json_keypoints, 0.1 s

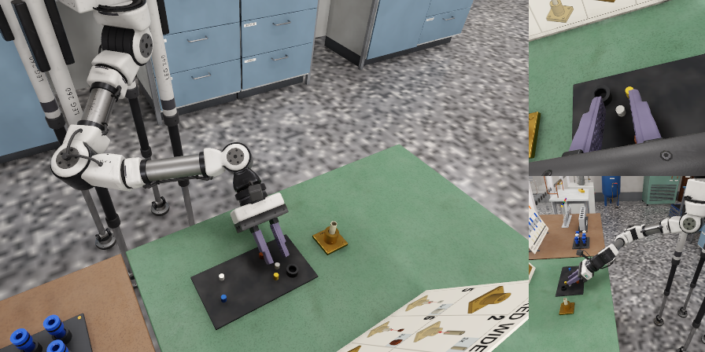R 863 -74 842, 78 -23 -58, -28 -96 0, 28. Camera 1162 -434 1496, -51 54 -68, 71 70 3
{"arm": {"points": [769.3, -45.8, 911.2, 869.9, -50.6, 841.7, 856.3, -96.5, 841.7]}}

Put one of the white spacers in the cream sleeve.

{"arm": {"points": [770.2, -46.1, 907.9, 870.8, -50.8, 838.3, 857.2, -96.7, 838.3]}}
